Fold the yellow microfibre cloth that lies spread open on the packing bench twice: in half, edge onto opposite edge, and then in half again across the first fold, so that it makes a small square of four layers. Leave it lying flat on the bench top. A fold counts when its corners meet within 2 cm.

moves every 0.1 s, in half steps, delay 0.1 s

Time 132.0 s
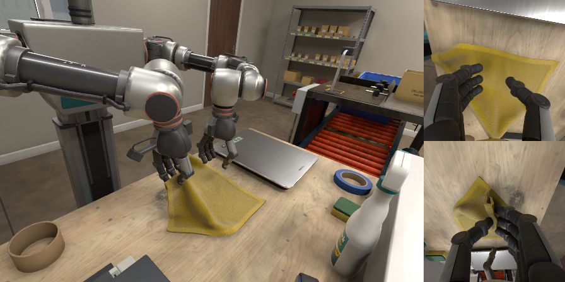C527 R485581357511598513425500566004t500489645i523508647m500511647r477507647e401511323 L511590392500600499578500437041t500530645i523471646m500471646r477471646e528536474

L510504484503506499500
L505502493
hold
R499500502
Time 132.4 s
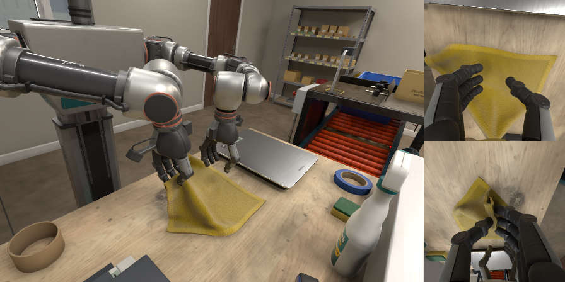C527 R485581357511598513425500566004t500489645i523508647m500511647r477507647e400511323 L512591390500600501575500434041t500530645i523471646m500471646r477471646e527536471

L500500500
L501510498
L503526499500502500500
L502540501500504500500
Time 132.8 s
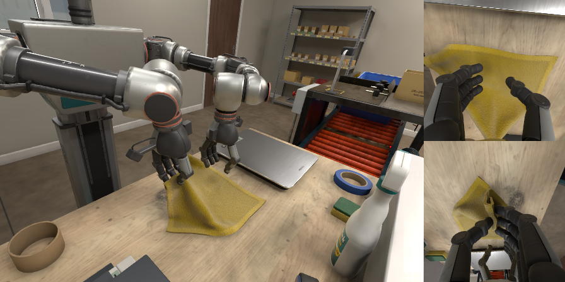C527 R485581357511598513425500566004t500489645i523508647m500511647r477507647e400511323 L512592390500600500575500434041t500530645i523471646m500471646r477471646e527537471

L502548501498504499500
L502548501498504499500
L502540501
L500530500
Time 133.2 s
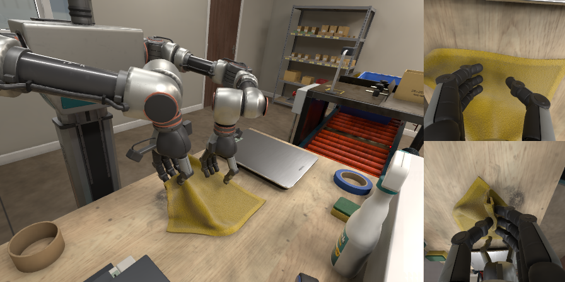C527 R485581357511598513425500566004t500489645i523508647m500511647r477507647e400511323 L513602390500600500573500431041t500530645i523471646m500471646r477471646e527541471

L498520499
L500512500
hold
L500506500
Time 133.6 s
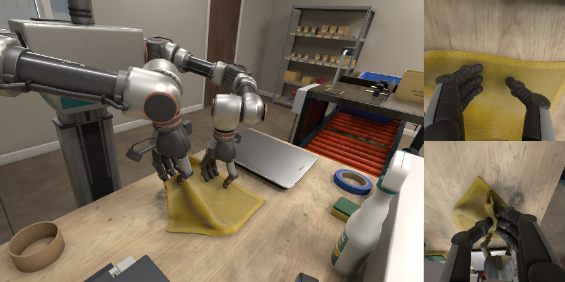C527 R485581357512598513425500566004t500489645i523508647m500511647r477507647e400511323 L513605390501600500573499431041t500530645i523471646m500471646r477471646e526543471

Li500500501m500499501
Lt500501500r500499501
Lt500495500i500504501m500504501r500504501
Li500505500m500505500r500504500
Li500505500m500505500r500505500
L502506501t500495500i500506500m500505500r500505500
Lt500495500i500505500m500505500r500505500
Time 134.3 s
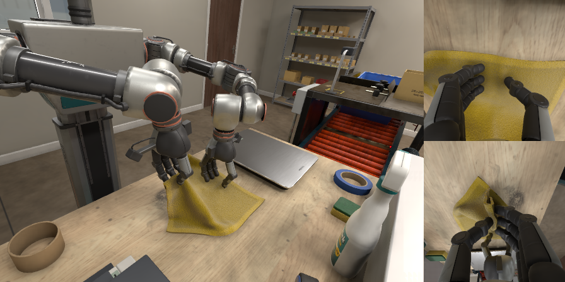C527 R485581357512598513425500566004t500489645i523508647m500511647r477507647e400511323 L513605390500600500573500431035t500527645i523474647m500475647r477474647e526543471

Lt500495500i500505500m500505500r500505500
Lt500495500i500505500m500505500r500505500
Lt500495500i500505500m500505500r500505500
Lt500495500i500505500m500505500r500505500
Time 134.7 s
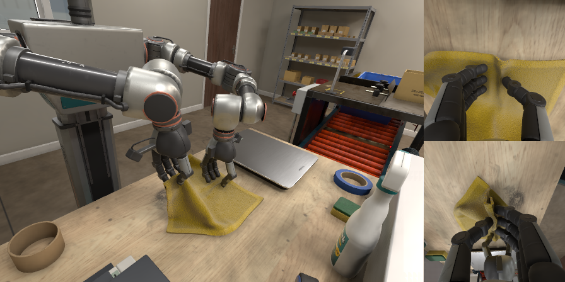C527 R485581357512598513425500566004t500489645i523508647m500511647r477507647e400511323 L513605390500600500573499431025t500523645i523480647m500480647r477479647e526543472

Lt500495500i500505500m500505500r500505500
Lt500495500i500505500m500505500r500505500
Lt500495500i500505500m500505500r500505500
Lt500495500i500505500m500505500r500505500
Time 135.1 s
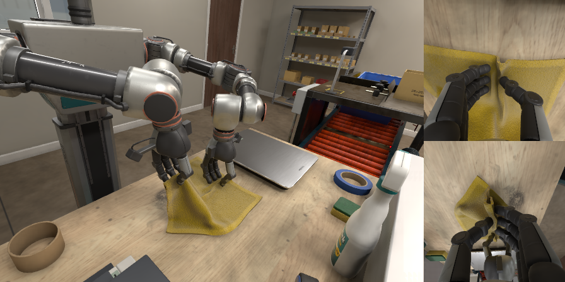C527 R485581357512598513425500566004t500489645i523508647m500511647r477507647e400511323 L513605390500600500573499431015t500518645i523485647m500485646r477485647e527543472

Lt500494500i500504500m500504500r500505500
Lt500488495i500506498m500505498r500506498
Lt500477488i500512495m500511495r500511495
Lt500474485i500514494m500514494r500513494
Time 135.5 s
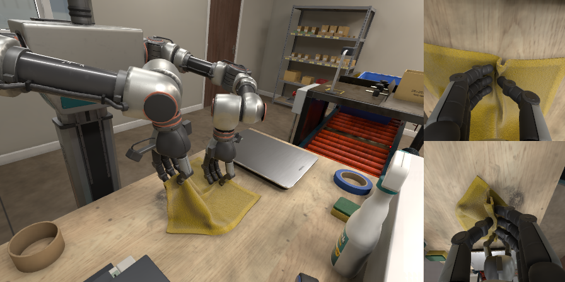C527 R485581357512598513425500566004t500489645i523508647m500511647r477507647e400511323 L513605390501600500573499431006t500513645i523490646m500489646r477490646e527543472

Lt500481490i500509497m500512496r500509497
Lt500486493i500504499m500512496r500504499
Lt500490495i500500501m500512496r500501500
Lt500494498i500499501m500511497r500500501
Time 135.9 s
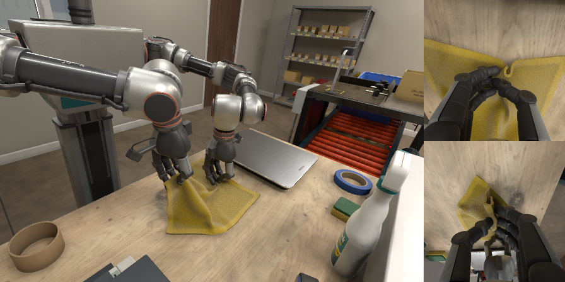C527 R485581357511598513425500566004t500489645i523508647m500511647r477507647e400511323 L513605390501600500573499431000t500503640i523500643m500488647r477498643e527543472

Lt500498499i500497501m500509497r500498501
Lt500500501i500496502m500508498r500497502
Lt500501501m500507498
Lt500503502i500496502m500506499r500496502
Lt500503502m500505499
Lt500503502m500504499
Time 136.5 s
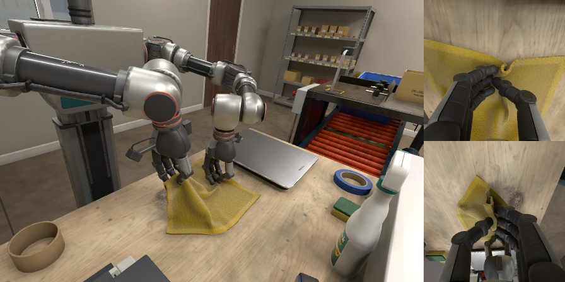C527 R485581357512598513425500566004t500489645i523508647m500511647r477507647e400511323 L513605390500600500573499431000t500505642i523496645m500489647r477495645e527543472

Lt500503502i500498501
Li500498501
Lr500498501
Lt500503501m500503499
L503498499t500504502i500497501m500501500r500497501
L500486500t500510502i500491501m500496500r500492501
L500478500t500515502i500486501m500489500r500487501
L500474500t500515501i500486501m500487500r500486500
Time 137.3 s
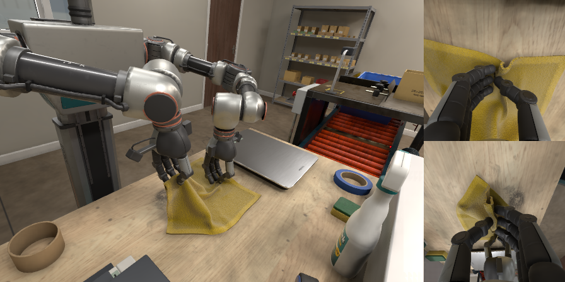C527 R485581357511598513425500566004t500489645i523508647m500511647r477507647e400511323 L513604390501600500573499431002t500509644i523491646m500490647r477491647e527543472

L500478500i500490500
L500488500
L500496500
hold
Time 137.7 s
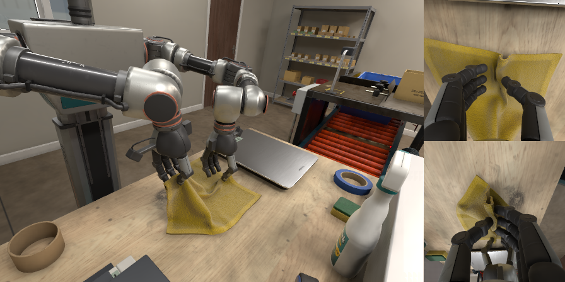C527 R485581357511598513425500566004t500489645i523508647m500511647r477507647e400511323 L513600390501600500573499431027t500523645i523478647m500478647r477478647e527541472

hold
hold
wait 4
L516484491497500497500
L533470478494500494500
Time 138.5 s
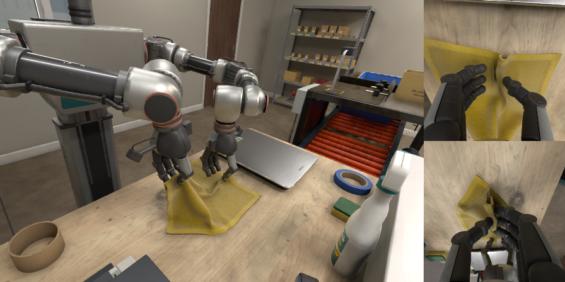C527 R485581357511598513425500566004t500489645i523508647m500511647r477507647e400511323 L513599390501600500573499431029t500524645i523477646m500477647r477477647e527541472

L551474463489500490500
L565486453487500487500
L567506453488500485500
L559524459489500488500
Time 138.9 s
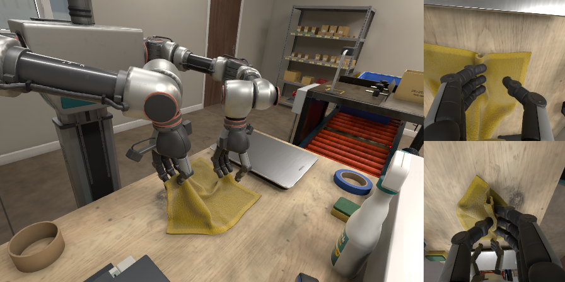C527 R485581357511598513425500566004t500489645i523508647m500511647r477507647e400511323 L523594382507599493572490432029t500524645i523477646m500477647r477477647e527537469

L545536469
L528542480
L515536488
L509526493
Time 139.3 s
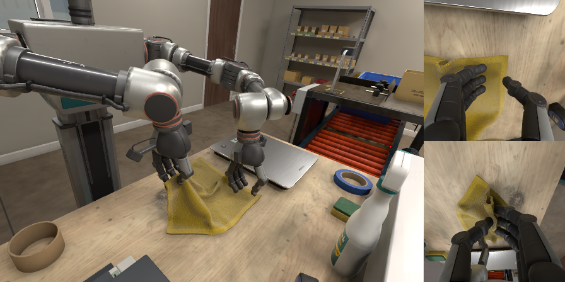C527 R485581357511598513425500566004t500489645i523508647m500511647r477507647e400511323 L533601375512599489572483432029t500524645i523477646m500477647r477477647e524540464

L506514494
L509504493
L516504484
L522504478i500499500m500500499
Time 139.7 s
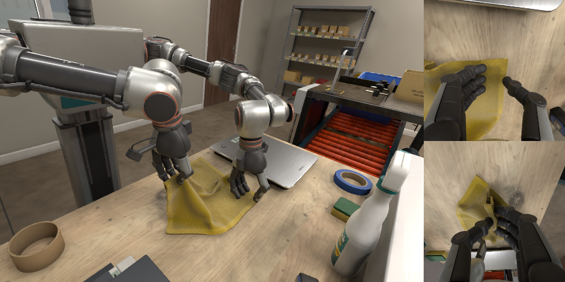C527 R485581357512598513425500566004t500489645i523508647m500511647r477507647e400511323 L535604373512599488572483432029t500524645i523478646m500477647r477477646e524542463

L527502476
L527502476
L527502478
L524502479
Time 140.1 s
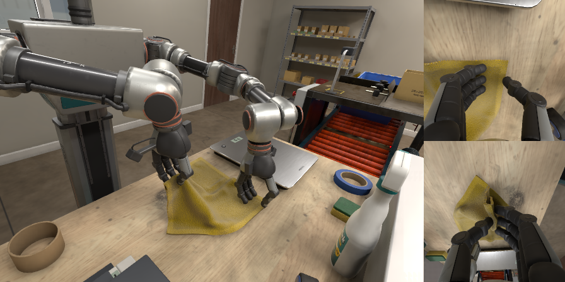C527 R485581357511598513425500566004t500489645i523508647m500511647r477507647e400511323 L540604368512599488572483432029t500524645i523477646m500477646r477477646e521542457

L519502483i500500501m500499501
L512500489
L504488495
L497472501
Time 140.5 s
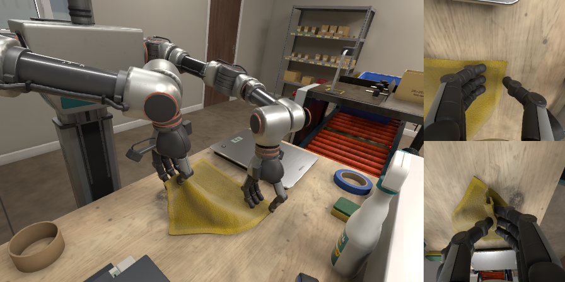C527 R485581357511598513425500566004t500489645i523508647m500511647r477507647e400511323 L544604365512599488572483432030t500524645i523477647m500476647r477477647e518541452

L485458512502500501500m500501500
L471452524504500506500
L453464539507500509500
L440482551509500510500
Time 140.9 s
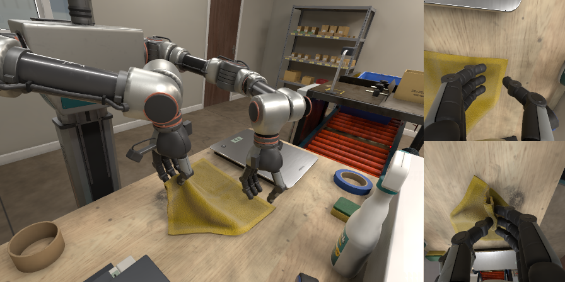C527 R485581357511598513425500566004t500489645i523508647m500511647r477507647e400511323 L541596367511599490572485432030t500524645i523477647m500477647r477477647e520537455

L434494556511500510500i500500499
L434502556511500512500
L439508549509500511500
L448508541507500509500
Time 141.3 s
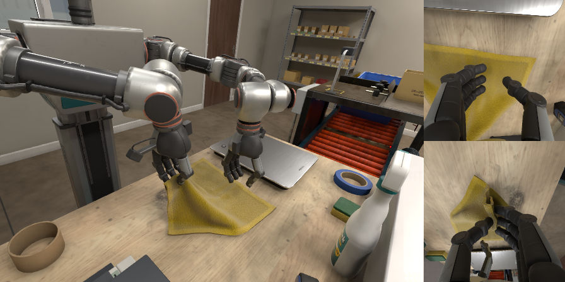C527 R485581357511598513425500566004t500489645i523508647m500511647r477507647e400511323 L527594379504600496572495431029t500524645i523477647m500477647r477477647e525537464

L459508532
L471506524
L485504514
hold
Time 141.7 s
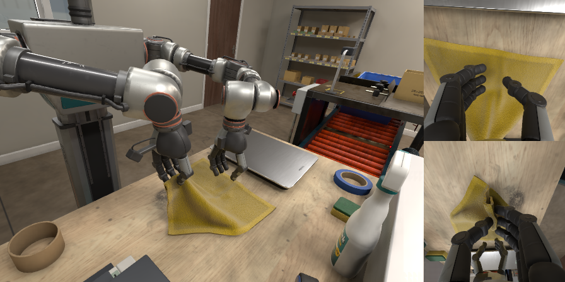C527 R485581357511598513425500566004t500489645i523508647m500511647r477507647e400511323 L518595386501600499573499431029t500524645i523477646m500477647r477477647e526539469

hold
hold
L503518503502506501500
L508536507500512500500
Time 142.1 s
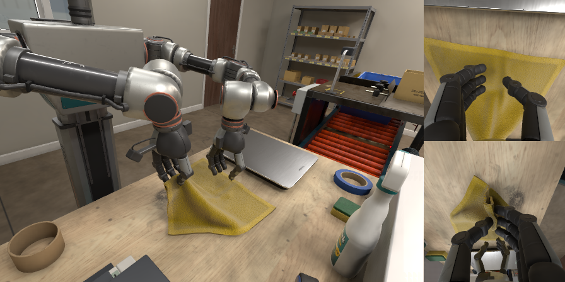C527 R485581357511598513425500566004t500489645i523508647m500511647r477507647e400511323 L517596387500600500573500431029t500524645i523477646m500477647r477477647e527539470

L510542508500510500500
L506536506500506500500
L503526503
L500518500
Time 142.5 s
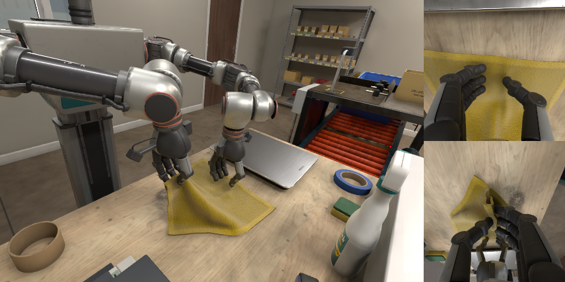C527 R485581357511598513425500566004t500489645i523508647m500511647r477507647e400511323 L519604388500600500568500426029t500524645i523477646m500477647r477477647e526543471

L500510500
L500506500t500501500
Li500500501
hold
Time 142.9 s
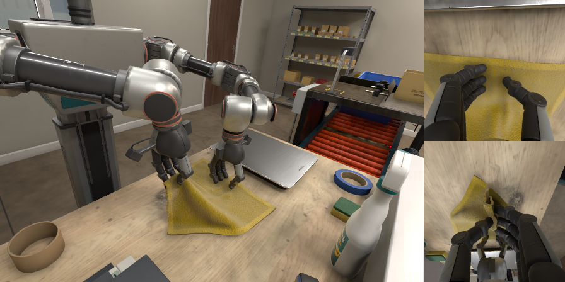C527 R485581357512598513425500566004t500489645i523508647m500511647r477507647e400511323 L519605389500600500568500426029t500524645i523477646m500477647r477477646e526544471

hold
Lt500497500i500502500m500503500r500502500
Lt500495500i500505500m500505500r500505500
L500504500
Lt500495500i500505500m500505500r500505500
Lt500495500i500505500m500505500r500505500
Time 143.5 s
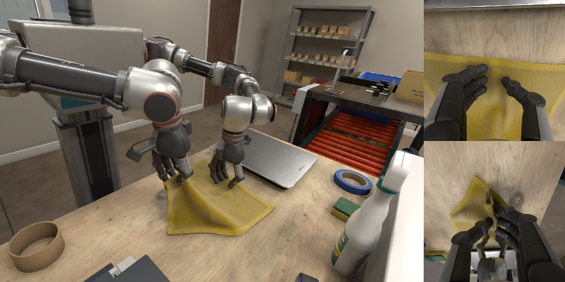C527 R485581357512598513425500566004t500489645i523508647m500511647r477507647e400511323 L519605389500600500567500426023t500521645i523480647m500481646r477480646e526544471

Lt500495500
Lt500493498i500503499m500503499r500503499
Lt500482492i500509497m500509497r500509497
Lt500475487i500514495m500514495r500514495
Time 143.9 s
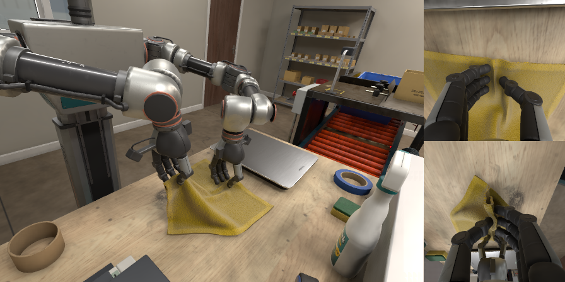C527 R485581357512598513425500566004t500489645i523508647m500511647r477507647e400511323 L519605389500600500567500426014t500517645i523485646m500485646r477484646e526544471

Lt500481491i500510497m500510497r500510497
Lt500490496i500505499m500507498r500505499
Lt500495498i500499501m500506499r500499501
Lt500498500i500497502m500505500r500497502
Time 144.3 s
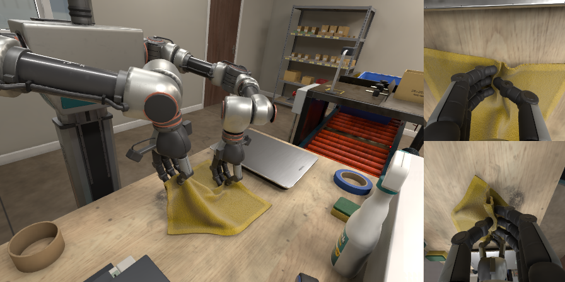C527 R485581357511598513425500566004t500489645i523508647m500511647r477507647e400511323 L519606388500600500568500426002t500507641i523495643m500488645r477494643e526544471

Lt500500501i500496502m500504500r500496502
Lt500501501i500496502m500503500
Lt500501501
Lt500502501m500502500r500498501
Lt500501501r500499501
Lt500495498i500502500m500505499r500502500
Lt500488494i500506498m500509497r500506498
Lt500487494i500507498m500510497r500507498
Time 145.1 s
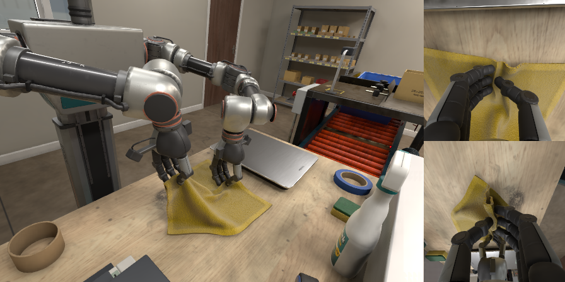C527 R485581357511598513425500566004t500489645i523508647m500511647r477507647e400511323 L519605389500600500568500426002t500509643i523492645m500489646r477491645e526544471

Li500505498m500509497r500505498
Lt500490495r500502499
Lt500491496i500500501m500508498
L501496498t500493497i500498501m500507498r500499501
L501490498t500494498
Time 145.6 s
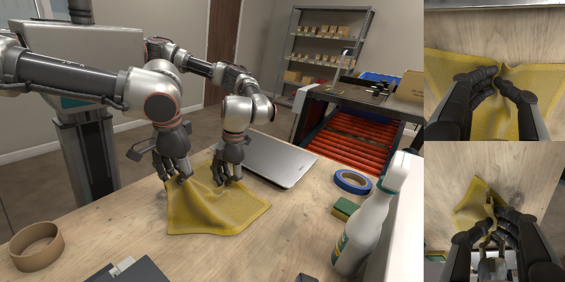C527 R485581357511598513425500566004t500489645i523508647m500511647r477507647e400511323 L519605389500600500568500426002t500508643i523497644m500488646r477496644e526544471

L500486500t500495498r500498501
L500482500t500496499i500498501m500506499
L500480500t500498499m500505499r500498501
L500480500i500498501
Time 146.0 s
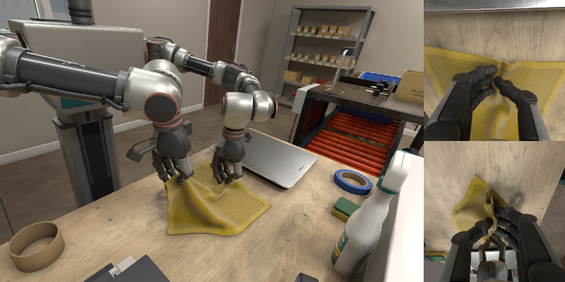C527 R485581357511598513425500566004t500489645i523508647m500511647r477507647e400511323 L519602388500600500568500426002t500508644i523495645m500488647r477494645e527542471

L500480500t500499500r500498501
L500480500i500498501m500504499
L500488500t500500501
Lm500503499
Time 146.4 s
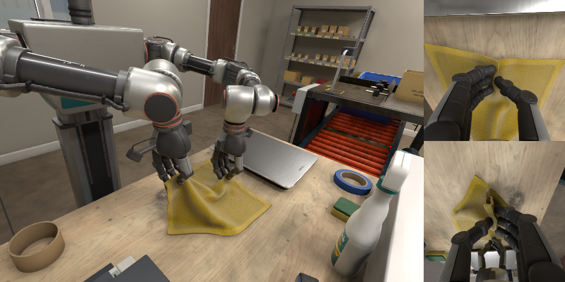C527 R485581357511598513425500566004t500489645i523508647m500511647r477507647e400511323 L519598388500600500568500426003t500509644i523493646m500489647r477492646e527540471

hold
hold
hold
L500494500
L500488500
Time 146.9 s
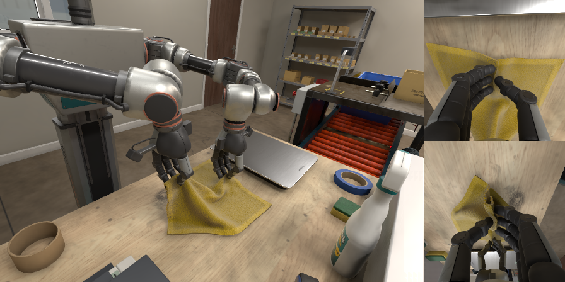C527 R485581357511598513425500566004t500489645i523508647m500511647r477507647e400511323 L519598388500600500568500426003t500510645i523492646m500489647r477492646e527540471

L500486500
L500488500
L500492500
hold
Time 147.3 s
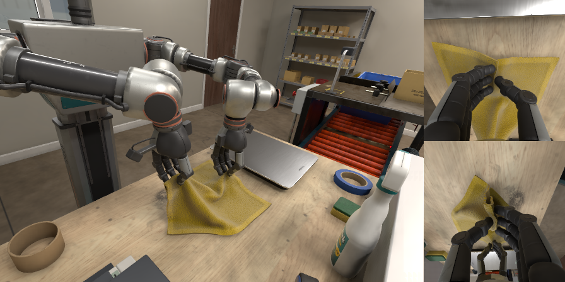C527 R485581357511598513425500566004t500489645i523508647m500511647r477507647e400511323 L519595388500600500568500426003t500510645i523492646m500489647r477492646e527539471

L500506500
L500514500
L500516500
L500514500
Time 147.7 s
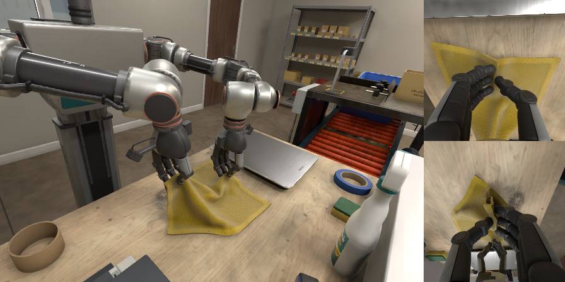C527 R485581357511598513425500566004t500489645i523508647m500511647r477507647e400511323 L519596388500600500568500426003t500510645i523492646m500489647r477492646e527539471

L500510500
hold
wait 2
Lt500501500i500498501m500502500r500498501
Lt500508500i500491501m500495500r500491501
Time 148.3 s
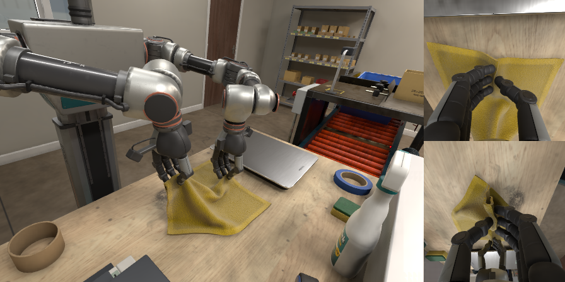C527 R485581357511598513425500566004t500489645i523508647m500511647r477507647e400511323 L519598388500600500568500426003t500510645i523492646m500489647r477492646e527540471

Lt500515500i500484501m500488500r500485501
Lt500517500i500484500m500486499r500484500
hold
hold
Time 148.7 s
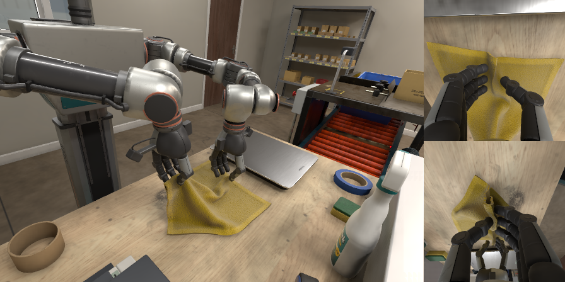C527 R485581357511598513425500566004t500489645i523508647m500511647r477507647e400511323 L519598388500600500568500426026t500522645i523478647m500478647r477478647e527540471

Lm500497500
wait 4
L500498500
hold
L500498500
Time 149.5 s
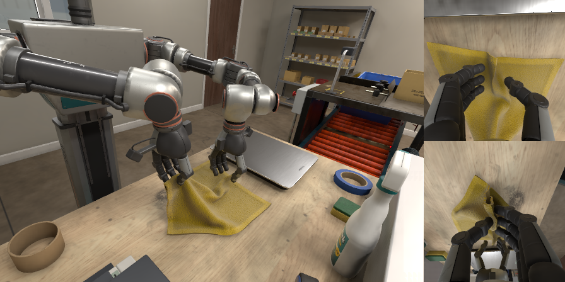C527 R485581357511598513425500566004t500489645i523508647m500511647r477507647e400511323 L519598388500600500568500426036t500528645i523474647m500474647r477474647e527540471

L500498500
L500498500
L500498500
hold
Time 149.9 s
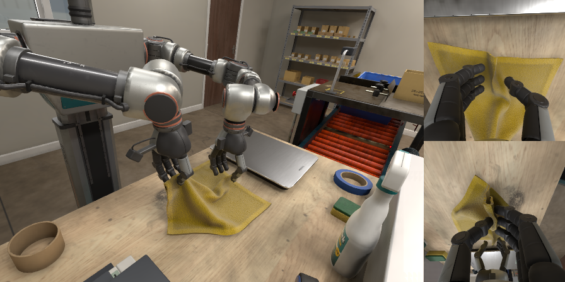C527 R485581357511598513425500566004t500489645i523508647m500511647r477507647e400511323 L519598388500600500568500426036t500528645i523474647m500474647r477474647e527540471

hold
hold
L505502498502500501500t500499500i500501500m500501500
L511504493503500503500t500492498i500504499m500504499r500504499
L508512494t500497500i500503500m500503500r500502500
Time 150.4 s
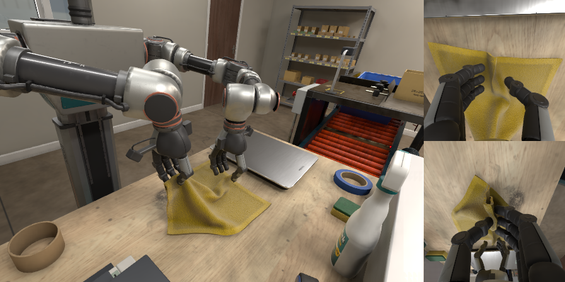C527 R485581357511598513425500566004t500489645i523508647m500511647r477507647e400511323 L519597388500600500568500426036t500528645i523475647m500474647r477474647e527540471

L503520499t500494498i500504499m500503499r500503499
R500500500 L500524500t500486495i500508498m500508498r500508498
L500524500t500498500i500501500m500501500r500501500
L500520500t500493498i500504499m500504499r500504499
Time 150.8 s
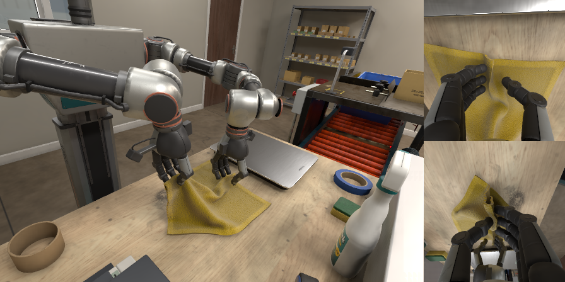C527 R485581357511598513425500566004t500489645i523508647m500511647r477507647e400511323 L520601388499600501568502426025t500521644i523479646m500479646r477478646e526542470

L500516500t500507502i500497501m500497501r500498501
L500514500t500506502i500497501
L500512500r500498501
hold
